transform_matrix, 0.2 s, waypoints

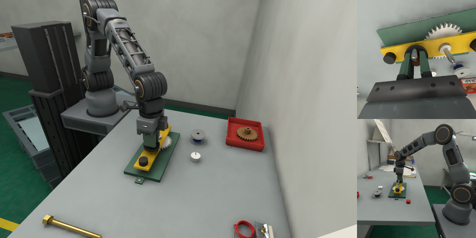R 429 -279 82, -1 0 -100, 1 100 0, 17. Base. Camera 621 -750 482, -19 83 -53, 97 25 5
matrix: -1.000 0.007 -0.008 0.429 0.007 1.000 -0.002 -0.279 0.008 -0.002 -1.000 0.082; gripper: 0.017
base: 0.000 0.000 0.000

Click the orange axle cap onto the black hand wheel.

matrix: -1.000 0.009 -0.007 0.429 0.009 1.000 -0.003 -0.278 0.007 -0.003 -1.000 0.071; gripper: 0.000
